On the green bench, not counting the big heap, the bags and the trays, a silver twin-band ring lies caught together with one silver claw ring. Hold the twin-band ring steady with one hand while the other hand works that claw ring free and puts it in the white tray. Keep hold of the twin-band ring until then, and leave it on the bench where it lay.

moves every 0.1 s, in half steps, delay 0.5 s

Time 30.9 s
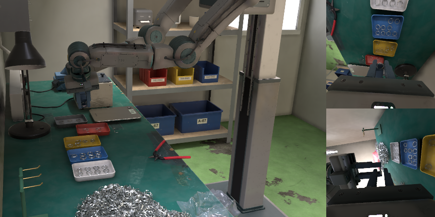C520 R431619586531534411497594535018e490569674 L431620583498594535405510470021e520567588

R479470568 L551524438495534507500
R479470568 L559524439495542507500
R480472567 L565522441494544508500
R483474556 L571520447494544508500
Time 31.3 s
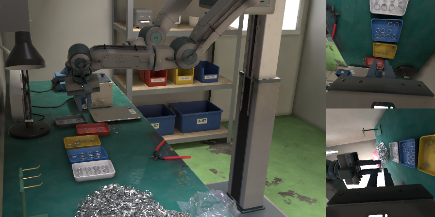C520 R429617590531534411497593535018e490570676 L433622579499594535405509472021e521568586

R485480546 L574522449494544508500
R491486530 L576520453494544508500
R495490521 L576520453493544507500
L576518453493544507500
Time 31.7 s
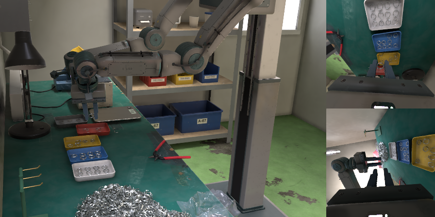C520 R425613602531534411498594535018e490572683 L442626568502595532400505492021e526571581

L578518454493544507500
R502496501 L577518456494544508500
L577520456494544508500
L575520455494544508500
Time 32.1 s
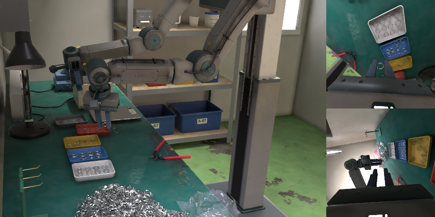C520 R423610609532534411498594535018e489573689 L455631559505596528402500519021e536577577

L575520455493544507500
L576518453493544507500
L577518456494544505500
L575518455494544505500
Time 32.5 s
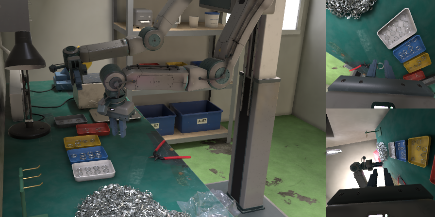C520 R422609610532534411498594535018e489573690 L468634551507597522411496545021e547582574

L575518455494544508500
L574522456494544508500
L574524456494542508500
L571532457493542507500
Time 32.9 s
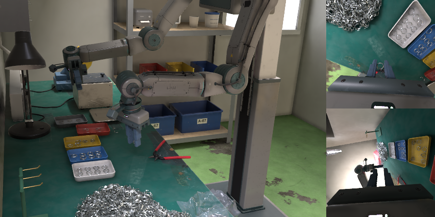C520 R422609610532534411498594535018e489573690 L483639542508599515429495570021e563587569

L567538459493544507500
L559550463494544508500
L552556468494544508500
L540560474494544508500
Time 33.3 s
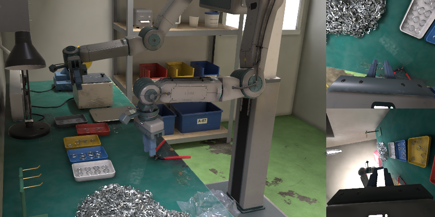C520 R422609610532534411498594535018e489573690 L495642535507599510448495585021e573588566

L530558482493542507500
L517550490494534505500
L511540495495522504500
L507530497498512503500
